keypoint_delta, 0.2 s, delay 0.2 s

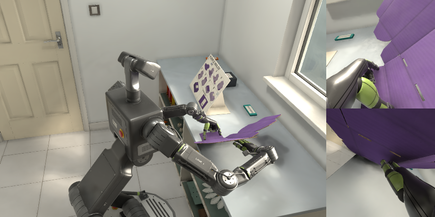R 425 1069 1105, -23 95 21, -12 -24 96, 28, tips 55 104 74, 27 142 97, 5 152 103, -18 145 97, -40 123 85. L 316 1131 1354, 18 89 -42, -91 -1 -41, 68, tips 16 9 123, 15 -103 124, 6 -44 74, -10 -40 66, -21 -39 59. Base. Camera 1905, 1 56 83, 100 -1 0

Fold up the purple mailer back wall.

R565525468509500525518488531i500501500m499501499r500499500l500499500 L501514499504498504476504493t500499500i497512503m500499501r500500500l500500500 B500500500
